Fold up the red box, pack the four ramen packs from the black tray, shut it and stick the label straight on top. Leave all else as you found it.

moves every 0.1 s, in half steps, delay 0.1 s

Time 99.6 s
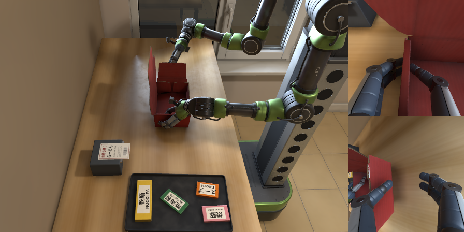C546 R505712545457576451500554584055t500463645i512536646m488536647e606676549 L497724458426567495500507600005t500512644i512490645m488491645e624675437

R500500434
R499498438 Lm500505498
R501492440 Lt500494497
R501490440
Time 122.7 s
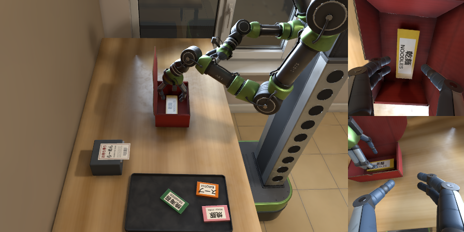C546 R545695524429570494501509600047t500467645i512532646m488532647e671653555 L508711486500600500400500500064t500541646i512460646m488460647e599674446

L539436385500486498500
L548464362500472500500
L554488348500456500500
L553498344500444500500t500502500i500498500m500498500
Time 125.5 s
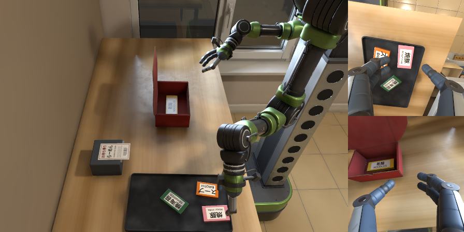C546 R545694524429570494501509600047t500467645i512532646m488532647e671653555 L550705355500600500508500400067t500543646i512459646m488458647e608675430

L489602497
L498574499
L500546502
L500526502
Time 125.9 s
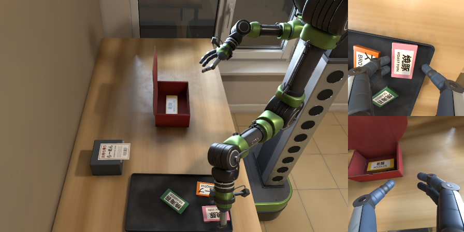C546 R545694523429570494501509600047t500467645i512532646m488532647e671653555 L547723354500600501509501400067t500543646i512459646m488459647e608675430

L500514502
hold
hold
Lt500496500i500504500m500504500
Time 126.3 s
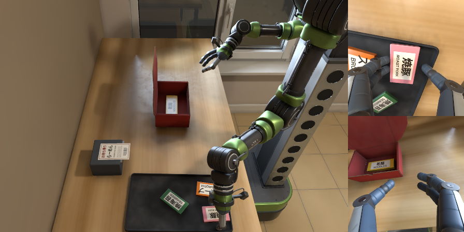C546 R545694524429570494501509600047t500467645i512532646m488532647e671653555 L547726354499600501509501400067t500542645i512459646m488459647e608675430

Lt500495500i500505500m500505500
Li500505500
Lt500495500i500505500m500505500
Lt500495500i500505500m500505500
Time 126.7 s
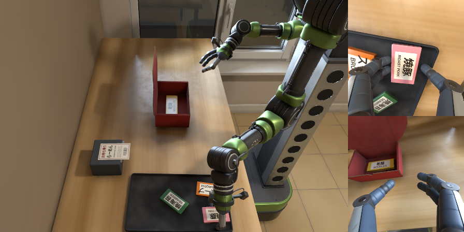C546 R545694524429570494501509600047t500467645i512532646m488532647e671653555 L547726354499600500509501400061t500540645i512462646m488462647e608675430

Lt500495500i500505500m500505500
Lt500495500i500505500m500505500
Lt500495500i500505500m500505500
Lt500499500i500500501m500501500
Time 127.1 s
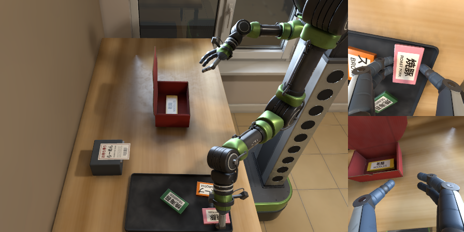C546 R545694524429570494501509600047t500467645i512532646m488532647e671653555 L547726354499600500509500400053t500537645i512468646m488467647e608675430

Lt500497500i500502500m500502500
Lt500493499i500504499m500504499
Lt500491499i500505499m500506499
L502502501i500506499
L502494501
L502482501m500506499
L502456501
L500434502
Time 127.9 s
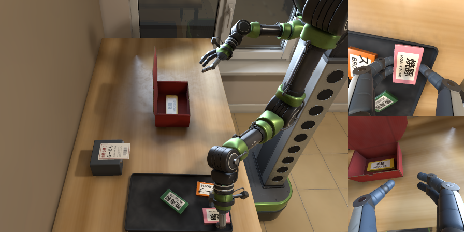C546 R545694523429570494501509600047t500467645i512532646m488532647e671653555 L547725354499600501509501400051t500535645i512468646m488467646e608675430

L500444502
L500468502
hold
hold
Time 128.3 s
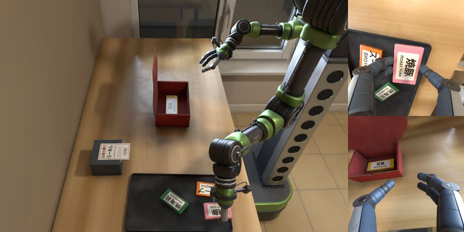C546 R545694524429570494501509600047t500467645i512532646m488532647e671653555 L547717354499600501509501400050t500535645i512468646m488467646e608675430

hold
L497448513500510500500
L493402531500524500500
L482388567500540500500
